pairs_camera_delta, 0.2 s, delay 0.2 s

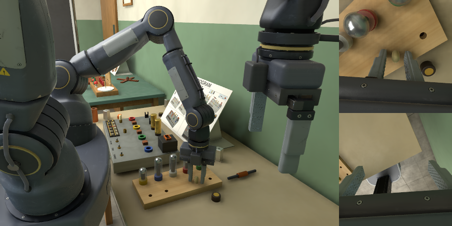R 146 40 361, -1 93 36, 1 36 -93, 110. L 91 219 832, -1 93 36, 96 11 -27, 30. Base. Camera 538, 1 -94 -35

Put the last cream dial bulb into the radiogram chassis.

R: position x=+0 y=+0 z=+0 | L: position x=+0 y=+0 z=+0 rotation rx=+0.0 ry=-0.1 rz=+0.1 grip=-22 | base forward=+0 left=+0 turn_left=+0.0
